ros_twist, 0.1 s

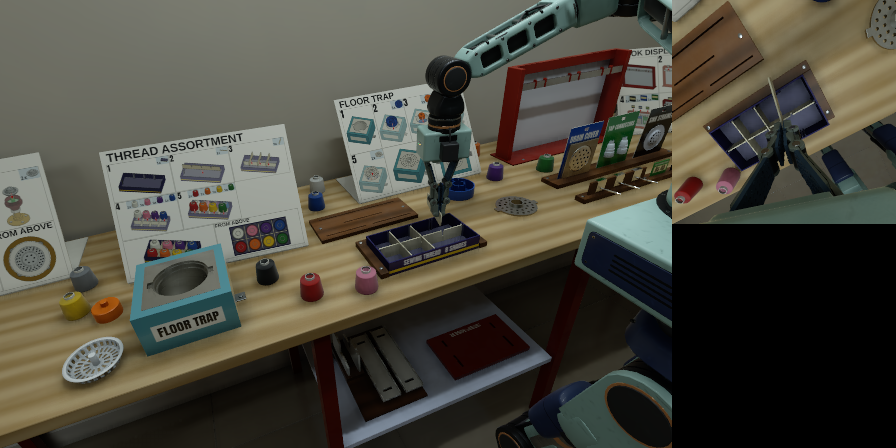R 429 176 900, 0 1 -100, -27 -96 -1, 1. Base. Camera -217 626 1339, 81 -26 -52, -35 -93 -8

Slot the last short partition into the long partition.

twist: {linear: {x: -0.083, y: -0.047, z: -0.009}, angular: {x: 0.02, y: -0.01, z: 0.77}}
gripper: {position: 0.000}
cmd_vel: {linear: {x: 0.000, y: 0.000}, angular: {z: 0.00}}
